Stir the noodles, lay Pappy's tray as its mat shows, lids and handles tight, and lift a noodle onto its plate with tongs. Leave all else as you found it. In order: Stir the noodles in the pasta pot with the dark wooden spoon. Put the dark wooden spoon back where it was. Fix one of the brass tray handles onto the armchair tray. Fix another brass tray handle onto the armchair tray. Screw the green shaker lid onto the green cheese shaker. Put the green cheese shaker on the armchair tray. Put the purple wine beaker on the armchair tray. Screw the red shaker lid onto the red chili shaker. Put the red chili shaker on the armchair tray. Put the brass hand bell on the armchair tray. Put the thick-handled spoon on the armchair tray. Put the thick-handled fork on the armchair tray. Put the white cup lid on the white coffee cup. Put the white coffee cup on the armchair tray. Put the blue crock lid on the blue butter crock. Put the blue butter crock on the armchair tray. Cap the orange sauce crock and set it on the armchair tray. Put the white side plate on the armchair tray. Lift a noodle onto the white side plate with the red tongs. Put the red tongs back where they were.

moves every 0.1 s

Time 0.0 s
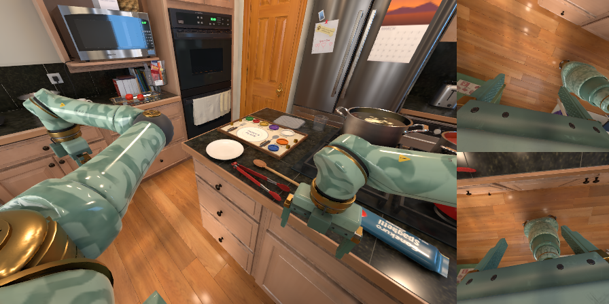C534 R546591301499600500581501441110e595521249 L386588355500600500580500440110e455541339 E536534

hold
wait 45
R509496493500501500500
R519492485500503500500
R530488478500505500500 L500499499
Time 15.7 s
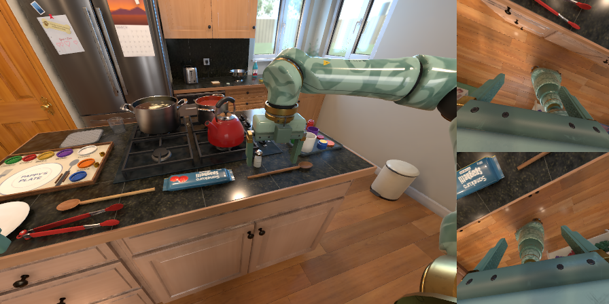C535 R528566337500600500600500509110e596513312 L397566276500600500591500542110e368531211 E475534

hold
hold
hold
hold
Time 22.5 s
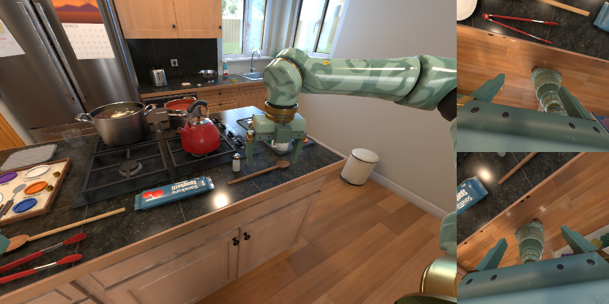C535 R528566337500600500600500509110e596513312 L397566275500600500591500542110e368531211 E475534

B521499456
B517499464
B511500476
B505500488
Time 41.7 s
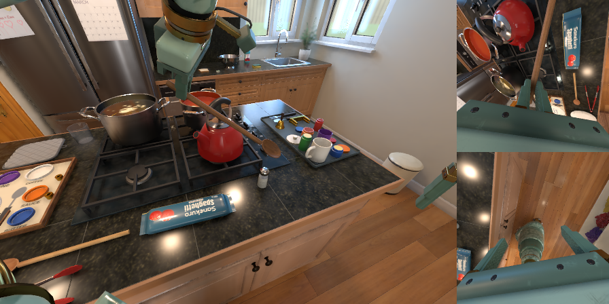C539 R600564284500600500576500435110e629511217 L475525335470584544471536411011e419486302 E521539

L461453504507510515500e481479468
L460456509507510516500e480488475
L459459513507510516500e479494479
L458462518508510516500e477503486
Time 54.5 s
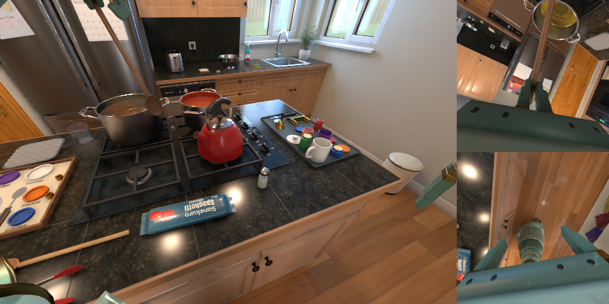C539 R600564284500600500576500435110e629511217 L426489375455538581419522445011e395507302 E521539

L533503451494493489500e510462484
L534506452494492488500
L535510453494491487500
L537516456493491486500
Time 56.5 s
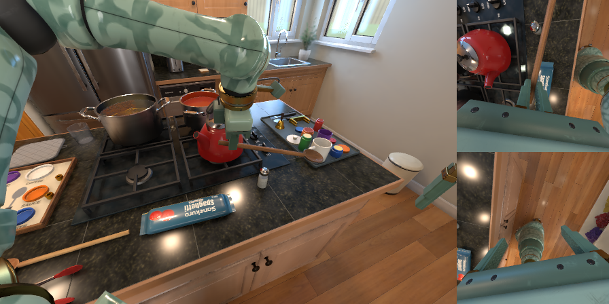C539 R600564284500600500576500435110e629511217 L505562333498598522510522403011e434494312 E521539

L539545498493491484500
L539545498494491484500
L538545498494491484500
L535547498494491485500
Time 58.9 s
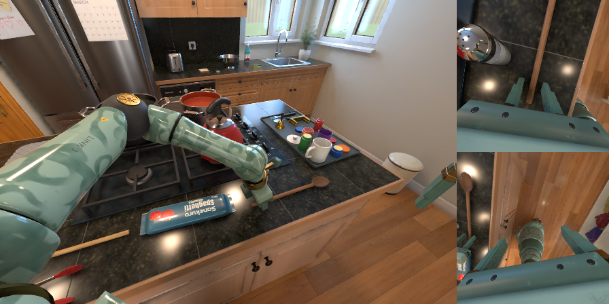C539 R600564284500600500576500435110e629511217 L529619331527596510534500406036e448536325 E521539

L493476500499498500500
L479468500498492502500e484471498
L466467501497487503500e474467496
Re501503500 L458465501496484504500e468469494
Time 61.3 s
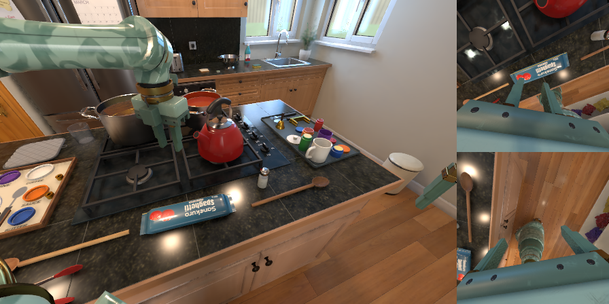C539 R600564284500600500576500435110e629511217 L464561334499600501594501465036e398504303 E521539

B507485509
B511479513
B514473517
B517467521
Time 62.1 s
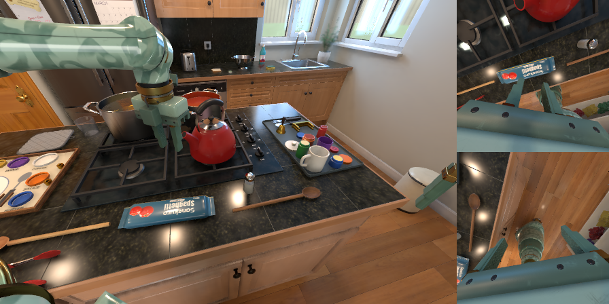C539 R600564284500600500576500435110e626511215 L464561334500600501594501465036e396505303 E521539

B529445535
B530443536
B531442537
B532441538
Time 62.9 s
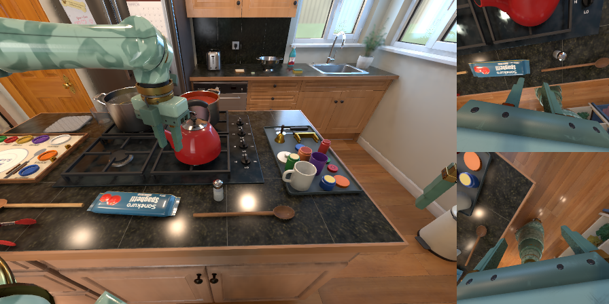C539 R600564284500600500576500435110e626511215 L464561334499600501594501465036e396504303 E521539

B527448533
B526451531
B524455528
B521460525
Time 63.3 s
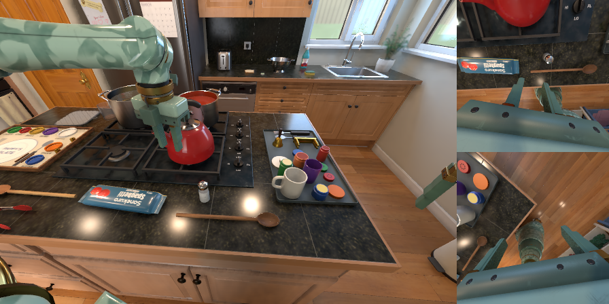C539 R600564284500600500576500435110e626511216 L464561334499600501594501465036e396504303 E521539

B518466522
B515471519
B512477515
B508484510
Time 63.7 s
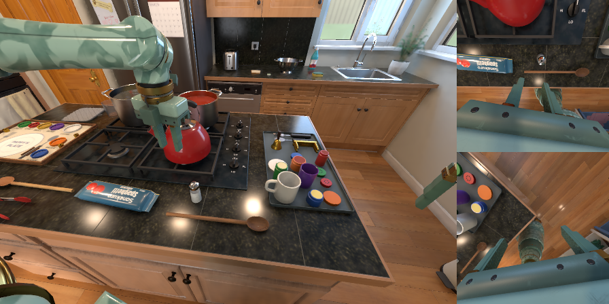C539 R600564284500600500576500435110e628511217 L464561334499600501594501465036e397504303 E521539

B505490506
hold
B500496503
B499492505
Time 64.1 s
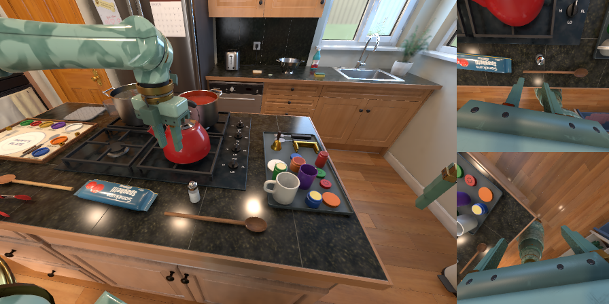C539 R600564284500600500576500435110e629511217 L464561334500600501594501465036e398504303 E521539

B499485509
B499479513
B499473517
B499468520
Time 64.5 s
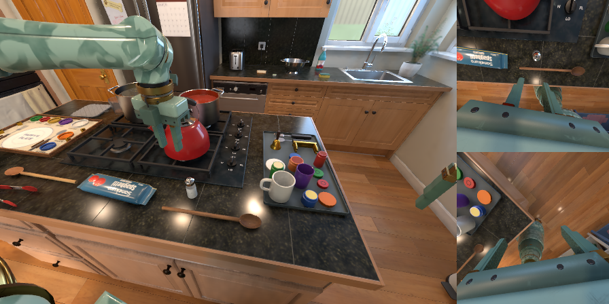C539 R600564284500600500576500435110e628511217 L464561334500600501594501465036e397504304 E521539

B499463522
B499459525
B499455528
B499451530
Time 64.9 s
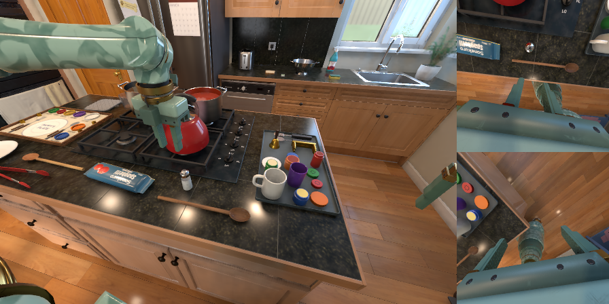C539 R600564284500600500576500435110e629511217 L464561334500600501594501465036e398504302 E521539

B498448532
B498445534
B499443535
B499441536
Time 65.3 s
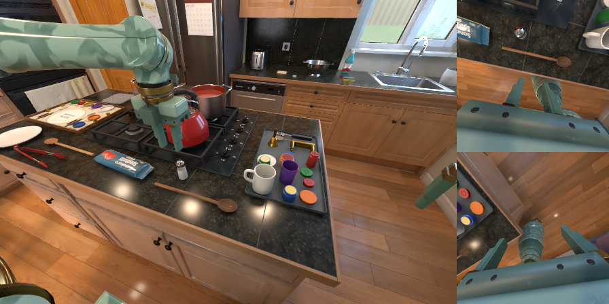C539 R600564284500600500576500435110e629511218 L464561334500600501594501465036e398505303 E521539

B499441537
B499441537
B499441536
B498442535
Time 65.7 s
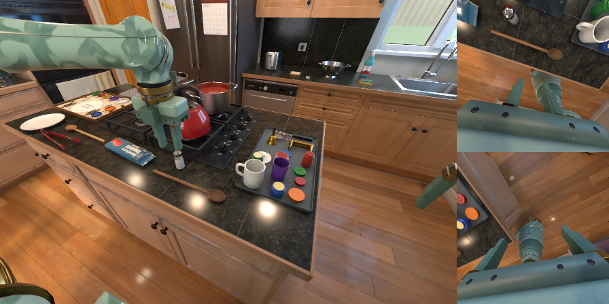C539 R600564284500600500576500435110e626511217 L464561334499600501594501465036e396505305 E521539

B498444534
B499446534
B499448532
B499452530
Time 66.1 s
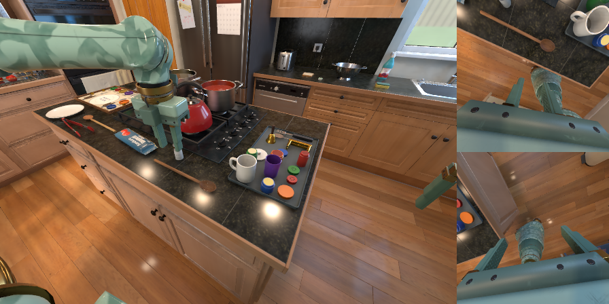C539 R600564284500600500576500435110e627511217 L464561334499600501594501465036e396504305 E521539

B498456527
B499459525
B499464522
B499469519
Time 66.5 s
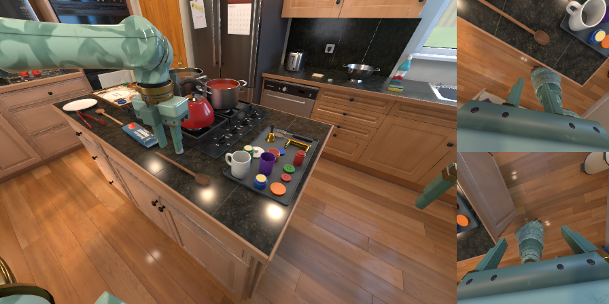C539 R600564284500600500576500435110e627511217 L464561334499600501594501465036e397504304 E521539

B499475516
B499481512
B499486508
B499492505
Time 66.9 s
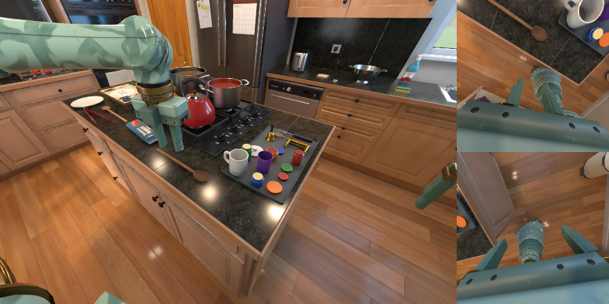C539 R600564284500600500576500435110e629511217 L464561334499600501594501465036e398504303 E521539

L499500500 B500496504
B500496507
B500493516
B500488527
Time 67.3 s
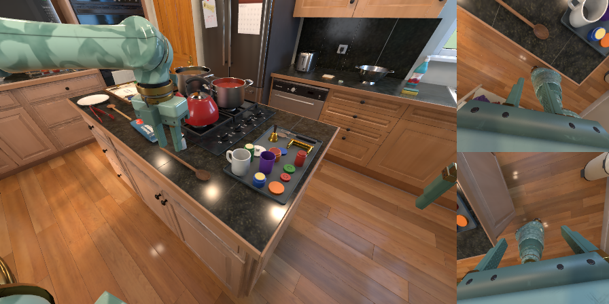C539 R600564284500600500576500435110e629511216 L464561334499600501594501465036e399505303 E521539

B501482537
B501477546
B501474555
B502471562
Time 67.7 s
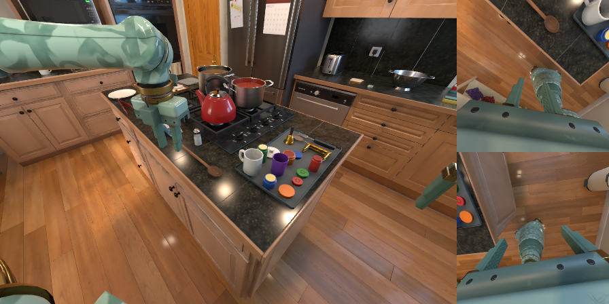C539 R600564284500600500576500435110e628511215 L464561334499600501594501465036e398505305 E521539

B502468568
B502465574
B503463578
B503461582
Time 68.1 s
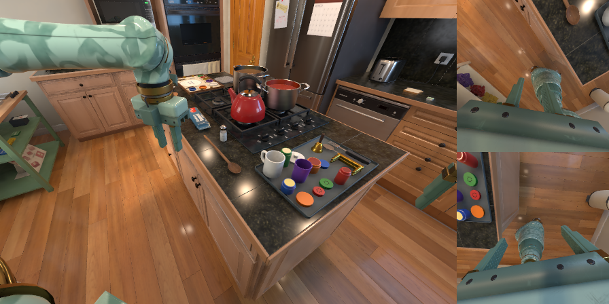C539 R600564284500600500576500435110e629511217 L464561334500600501594501465036e398505303 E521539

B503460583
B503460583
B503460584
B503461581
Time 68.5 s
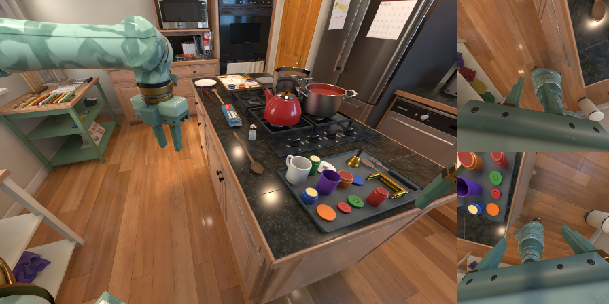C539 R600564284500600500576500435110e627511214 L464561334500600501594501465036e399505306 E521539

B503463578
B503465573
B502468568
B501471562
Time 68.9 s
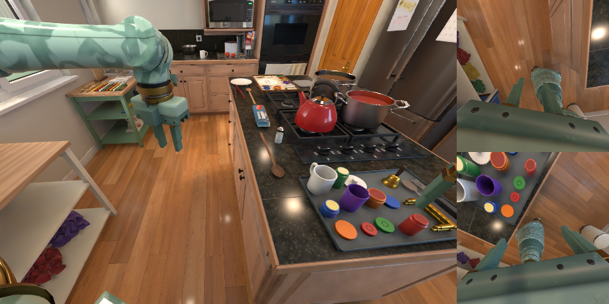C539 R600564284500600500576500435110e628511215 L464561334499600501594501465036e398505305 E521539

B501475553
B501478545
B501483536
B500488526
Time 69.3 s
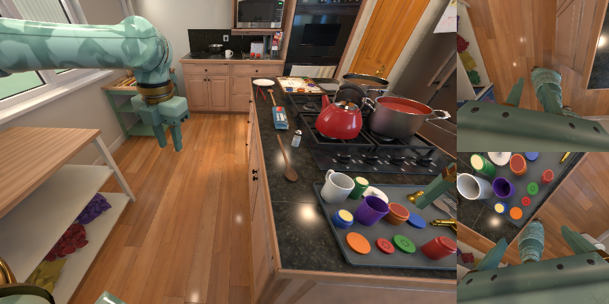C539 R600564284500600500576500435110e629511217 L464561334499600501594501465036e398505303 E521539

B500492516
B500496507
B501494505
B502486508
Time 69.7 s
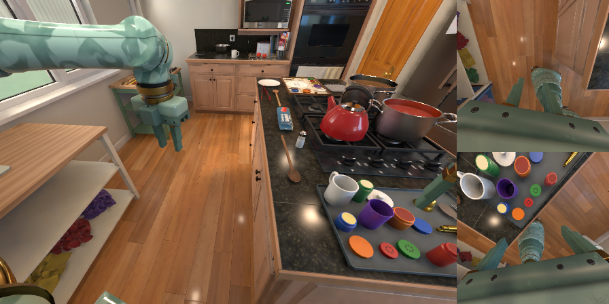C539 R600563284500600500576500435110e629511217 L464561334500600501594501465036e398505303 E521539

B504476514
B505467519
B507459524
B508452528
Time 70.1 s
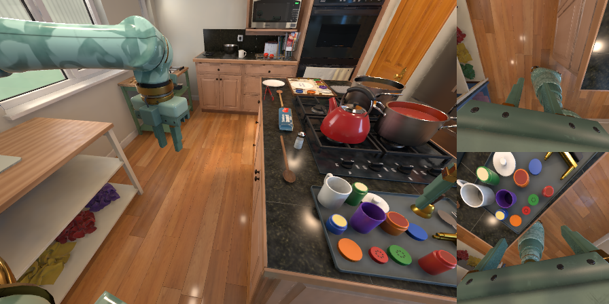C539 R600564284500600500576500435110e627511217 L464561334500600501594501465036e397505304 E521539

B510445532
B510441534
B511438536
B511437537
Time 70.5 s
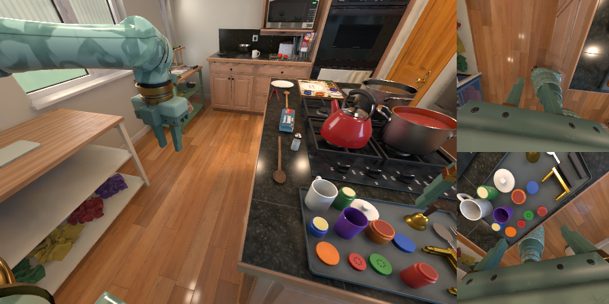C539 R600564284500600500576500435110e626511216 L464561334499600501594501465036e396505305 E521539

B512438537
B511440536
B510443533
B509448530
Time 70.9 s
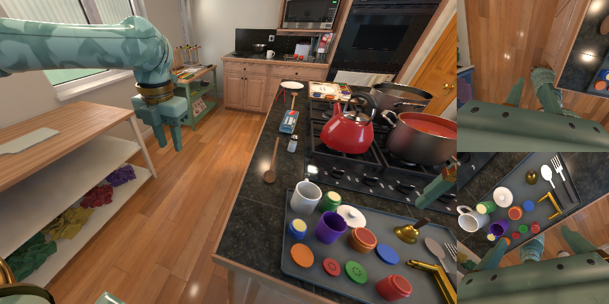C539 R600564284500600500576500435110e626511217 L464561334499600501594501465036e396505304 E521539

B508455527
B506462523
B505470518
B503479512
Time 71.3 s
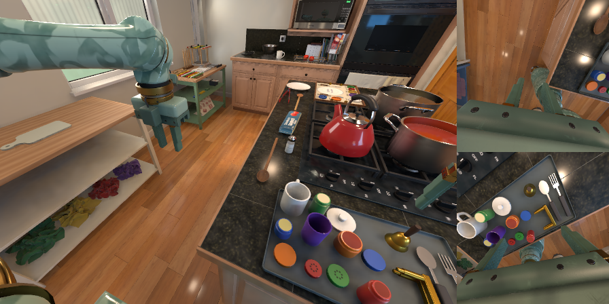C539 R600564284500600500576500435110e628511217 L464561334499600501594501465036e397505303 E521539

B502489506
B500495503
B499494504
B497487508
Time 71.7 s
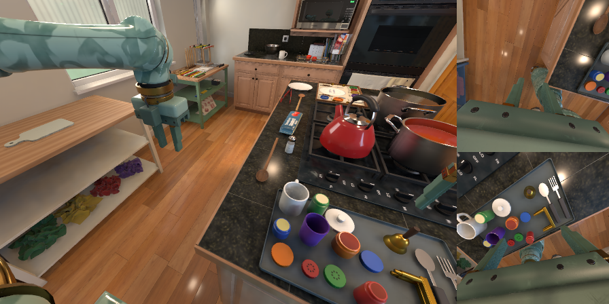C539 R600563283500600500576500435110e629511217 L464562334500600501594501465036e399504303 E521539

B496479512
L503498498500500500500 B495473516
B494467519
B493462523
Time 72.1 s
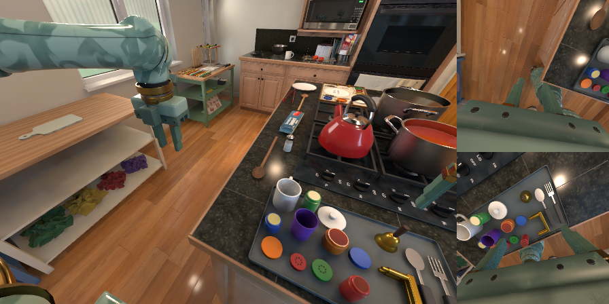C539 R600564284500600500576500435110e628511217 L464561334500600501594500465036e397505304 E521539

B492457526
B492453528
B491450529
B491448530
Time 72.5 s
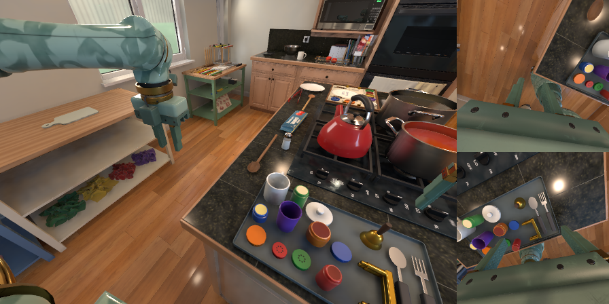C539 R600564284500600500576500435110e627511217 L464561334500600501594500465036e396505305 E521539

B491447531
B491447532
B491448531
B492450530
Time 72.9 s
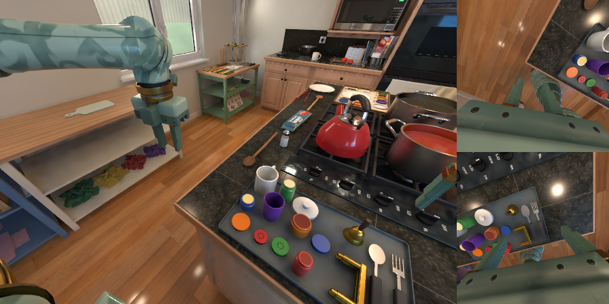C539 R600564284500600500576500435110e627511218 L464561334500600501594501465036e396505305 E521539

B492452528
B492456526
B493461523
B494466520
